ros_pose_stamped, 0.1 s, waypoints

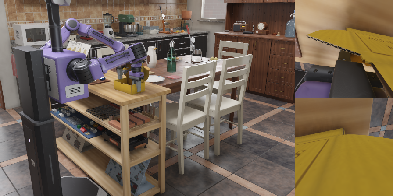R 536 -89 27, 0 -2 -100, 0 -100 2, 28. L 535 91 77, 1 0 -100, 0 -100 0, 0. Base. Camera -640 -1480 571, 64 70 -32, 74 -68 -1
right_pose: {position: {x: 0.5359, y: -0.0891, z: 0.0265}, orientation: {x: 1.000, y: 0.001, z: 0.002, w: 0.008}}
right_gripper: {position: 0.0275}
left_pose: {position: {x: 0.5349, y: 0.0909, z: 0.0773}, orientation: {x: -1.000, y: -0.002, z: -0.004, w: 0.000}}
left_gripper: {position: 0.0000}
base: {forward: 0.0000, left: 0.0000, turn_left: 0.000}

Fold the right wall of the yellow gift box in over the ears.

right_pose: {position: {x: 0.5376, y: -0.0961, z: 0.0245}, orientation: {x: 1.000, y: 0.000, z: 0.001, w: 0.023}}
right_gripper: {position: 0.0175}
left_pose: {position: {x: 0.5360, y: 0.0909, z: 0.0649}, orientation: {x: -1.000, y: -0.002, z: 0.000, w: 0.002}}
base: {forward: 0.0002, left: 0.0000, turn_left: -0.001}
